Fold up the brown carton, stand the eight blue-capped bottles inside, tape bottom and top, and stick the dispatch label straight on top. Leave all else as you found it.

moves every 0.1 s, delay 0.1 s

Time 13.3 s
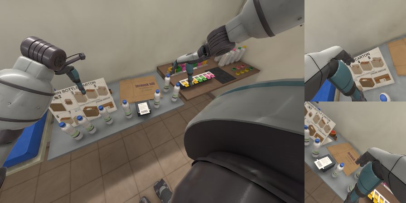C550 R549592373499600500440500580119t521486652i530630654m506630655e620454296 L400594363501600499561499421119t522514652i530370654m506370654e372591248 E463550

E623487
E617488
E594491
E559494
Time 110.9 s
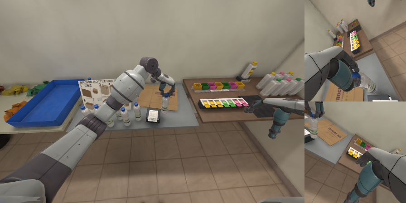C547 R626600315499600493500507600119t521486652i530630654m506630655e646466211 L522617383500600500403500476018t522460653i533422654m508421654e422611312 E500546

L467460504t501472490
L467462504
L464463504
L462465504
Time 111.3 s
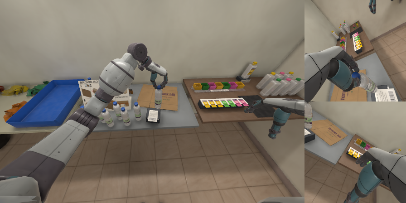C547 R626600315499600493500507600119t521486652i530630654m506630655e646466211 L507600384500600500403500476018t522460653i533422654m508421654e414604314 E500546

L460467504
L460469504
L460470504
L459472505
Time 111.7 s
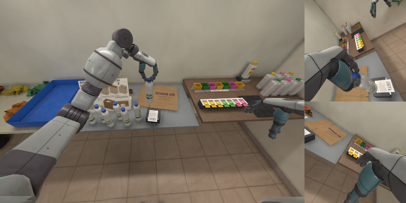C547 R626600315499600493500507600119t521486652i530630654m506630655e647466211 L491587386500600500403500476018t522460653i533422654m509421654e405597315 E500546

L457477505
L454483505
L453491505
L453496505
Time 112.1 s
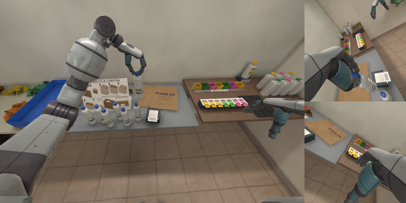C547 R626600315499600493500507600119t521486652i530630654m506630655e646466211 L472578388500600500403500476018t522460653i533422654m509421654e395591314 E500546

L454500504e468488486
L461508504e469490484
L470518503e479500485
L483531502e488513485
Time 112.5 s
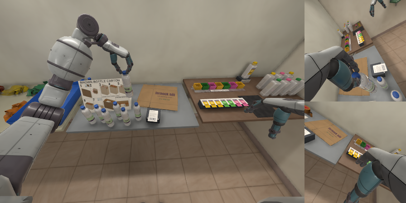C547 R627600315499600493500507600119t521486652i530630654m506630655e647466211 L453579391500600500403500476018t522460653i533422654m509421654e383587308 E500546

L493540501
L499545500
L500546500
L500547499
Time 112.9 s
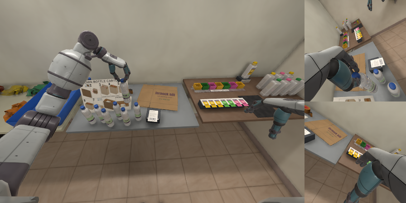C547 R626600315499600493500507600119t521486652i530630654m506630655e646466211 L448596391500600500403500476018t522460653i533422654m509421654e379595301 E500546

L500548499
L501547499
L501545500
L501541500
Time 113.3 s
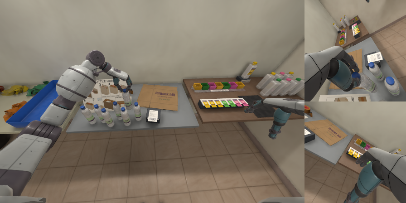C547 R627600315499600493500507600119t521486652i530630654m506630655e646466211 L448618391500600500403500476018t522460653i533422654m509421654e380604295 E500546

L500535500
L500526499
L500518499
L500513499t500486496i499507498m500508497
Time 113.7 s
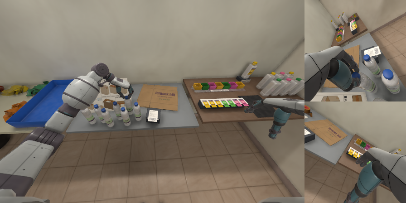C547 R626600315499600493500507600119t521486652i530630654m506630655e646466211 L448634391500600500403500476018t522460653i533422654m509421654e381609290 E500546

L500508499t500499500i500501500m500501500
L500504499t500501500i500499500m500499500
hold
Li500499500m500499500
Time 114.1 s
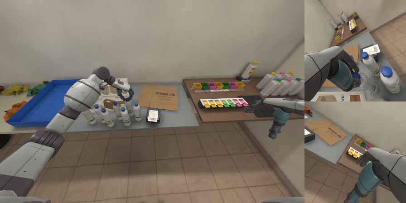C547 R626600315499600493500507600119t521486652i530630654m506630655e646466211 L448638391500600500403500476021t522462654i534421654m509419655e381611289 E500546

Lt500500499i500499500m500499500
Lt500505500i500495500m500495500
L500499501t500511500i500490500m500491499
L500495500t500512500i499486500m500490499
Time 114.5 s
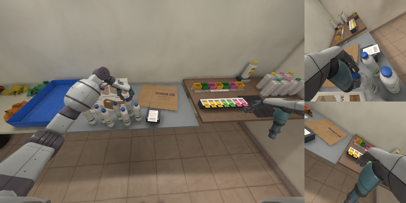C547 R626600315499600493500507600119t521486652i530630654m506630655e647466211 L448638391500600500403500476025t522463653i534419654m509417655e381611289 E500546

L500489500t500507500i500491500m500495500
L500483500i500498500m500499500
L500478500i500503500
L500478500i500503500
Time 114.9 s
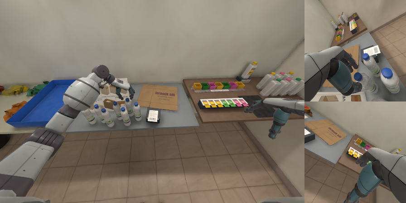C547 R626600315499600493500507600119t521486652i530630654m506630655e646466211 L448634391500600500403500476046t522474653i534407654m509409654e380610290 E500546

L500483500
L500490500
L500496500
hold
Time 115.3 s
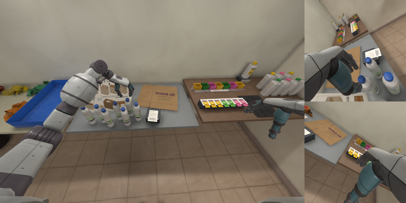C547 R626600315499600493500507600119t521486652i530630654m506630655e646466211 L448627391500600500403500476045t522474653i533410654m509409654e380607292 E500546

hold
hold
Ri501500500
Ri502500500m502500500
Ri503500500m503500500
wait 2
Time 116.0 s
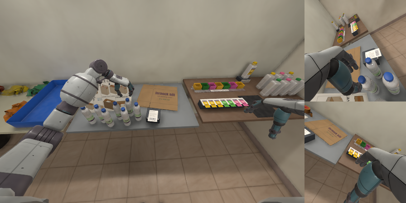C547 R626600315499600493500507600119t521486652i532629654m508630655e646466211 L448627391500600500403500476045t522474653i533410654m509409654e380607292 E500546

hold
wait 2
R495501505500498500500 L500494499
R490503511500496501500 L499487496
R482505519500494502500 L497480488
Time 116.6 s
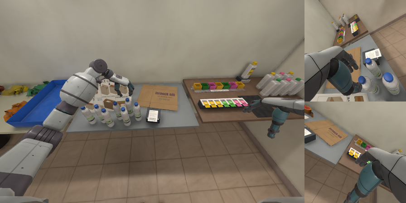C546 R625600316499600493498507600119t521486652i533629654m509630655e647466212 L448625390500600500403500476045t522474653i533410654m509409654e380607292 E500546

R475507527500491502500 L495478478
R469508532500488502500 L491479466
R466509535500487503500 L489482457
R464508536500487503500 L487483452
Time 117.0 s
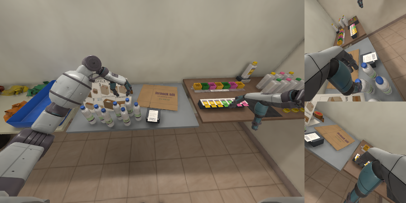C547 R614604328497600492484508598119t521486652i533629654m509630655e649469226 L445616379500600501403500476045t522474653i533410654m509409654e373605287 E500546

R465508537501488503500 L487485449
R465509537501488503500 L488485448
R466509536501487503500 L489485449
R468509535501487503500e511537534 L490487454
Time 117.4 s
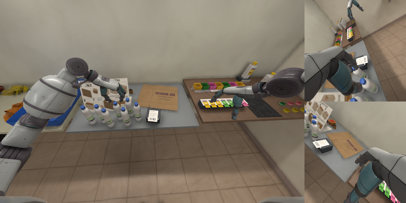C547 R598607344495599491465507594119t521486652i533629654m509630655e653479244 L440609357500600501403500476045t522474653i533410654m509409654e361604273 E500546

R469508534500488504500e500524539 L490489460
R467508535500488503500e491514544 L491492470
R464509537501488503500e487515547 L493495480
R464511537501488503500e486517547 L496498489
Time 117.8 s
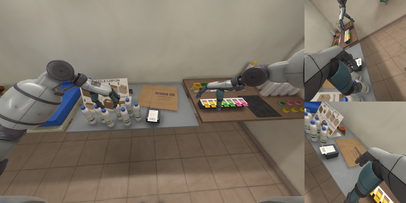C546 R584611359493599489448506586119t521486652i533629654m509630655e652490263 L436605342500600501403500476045t522474653i533410654m509409654e351600260 E500546

R466510537501488504500e488524542 Le498499497
R467508537501487504500e490531539
R467510536500487503500e490536538 L501501500
R467509535501488503500e488535536
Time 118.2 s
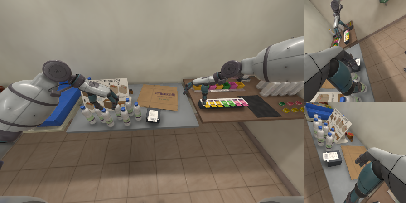C547 R569615374491599487433503574119t521486652i533629654m509630655e646499281 L436604340500600500403500476045t522474653i533410654m509409654e350599258 E500546

R469506532501489503500e485530533
R476507524501492503500e487524526
R483504517501495502500
R492503508501497501500
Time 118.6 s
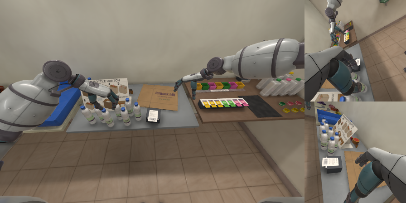C547 R557618387490599486423501564119t521486652i533629654m509630655e640512295 L436605340500600500403500476045t522474653i533410654m509409654e350599258 E500546

R498500503
hold
hold
hold
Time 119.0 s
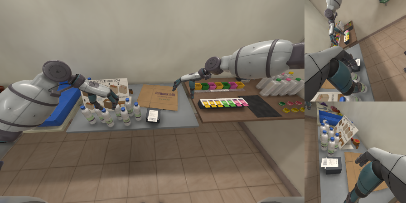C546 R556619388489599487422500562119t521486652i533629654m509630655e639514298 L436604340500600500403500476045t522474653i533410654m509409654e350599258 E500546

hold
hold
L500500500
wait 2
B501500501
B508500506
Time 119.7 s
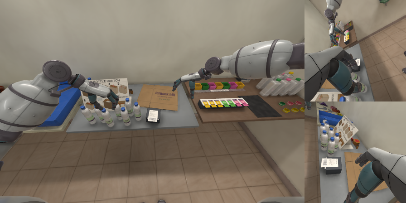C547 R556619388489599487422500562119t521486652i533629654m509630655e639514298 L436604340500600500403500476045t522474653i533410654m509409654e350599258 E500546

B520501513
R499502503499500500500 L499502504 B533502522
B545503529
B554503535
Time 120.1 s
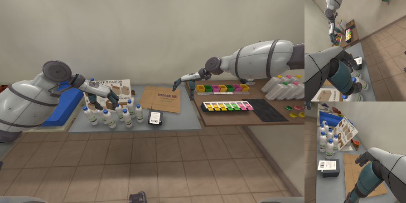C546 R556618389489599488422499563119t521486652i533629654m509630655e639514300 L436604341500600501403500476045t522474653i533410654m509409654e350600260 E500546

B560504539
B563504543
B564505544
R499499499 B562505542
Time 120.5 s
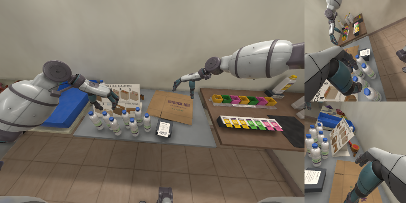C547 R556619388489598486422500562119t521486652i533629654m509630655e639514298 L436605340500600500403500476045t522474653i533410654m509409654e350599257 E500546

B558504539
B552503535
B544503529
B533502522
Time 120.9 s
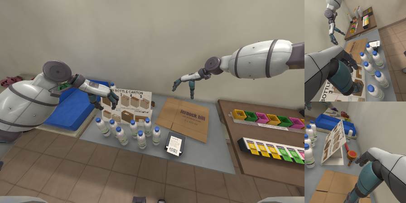C547 R556619388489598486422500562119t521486652i533629654m509630655e639514297 L436605340500600500403500476045t522474653i533410654m509409654e350599257 E500546

B520501514
B508500506
hold
hold
